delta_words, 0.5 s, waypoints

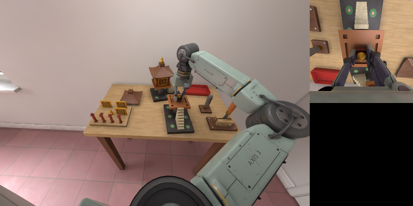R 138 406 479, 0 100 0, -100 0 -4, 26. Base. Camera 547, 0 68 73, 100 0 0

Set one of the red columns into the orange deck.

R open 11 B500500500
